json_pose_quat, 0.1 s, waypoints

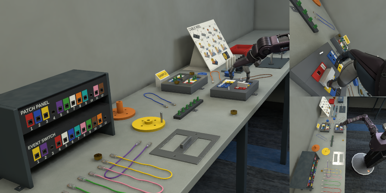R 479 -502 83, 8 -27 -96, 99 -12 12, 60, tips 13 3 104, 20 75 105, 6 76 105, -8 34 55, -18 33 49. Base. Camera 256 1039 529, 40 -86 -32, -91 -40 -8
{"arm": {"position": [0.479, -0.502, 0.083], "rotation": [0.129, 0.748, 0.649, -0.059], "gripper": 0.060, "thumb": [0.013, 0.003, 0.104], "index": [0.020, 0.075, 0.105], "middle": [0.006, 0.076, 0.105], "ring": [-0.008, 0.034, 0.055], "little": [-0.018, 0.033, 0.049]}, "base": [0.000, 0.000, 0.000]}

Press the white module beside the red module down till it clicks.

{"arm": {"position": [0.493, -0.507, 0.085], "rotation": [0.093, 0.754, 0.650, 0.021], "gripper": 0.061, "thumb": [0.013, 0.002, 0.104], "little": [-0.018, 0.033, 0.050]}}
